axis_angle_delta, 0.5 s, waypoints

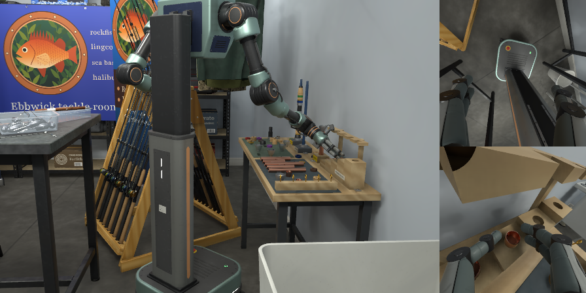R 362 -581 89, -8 -86 -51, -94 -10 31, 35, tips 0 -27 144, 12 21 146, -12 28 147. L 145 192 114, -10 -20 -97, 15 -97 19, 126, tips 0 75 145, 12 -74 147, -12 -74 147. Base. Camera -1236 -1199 496, 75 62 -22, 64 -77 1

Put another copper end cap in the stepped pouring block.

right position: 0.1 0.6 0.1; rotation: 0.84 0.51 0.19 0.3; gripper: 4.6; thumb: 0.0 -0.9 0.1; index: 0.0 0.4 0.1; middle: 0.0 -0.1 0.0
left position: 0.1 0.0 0.0
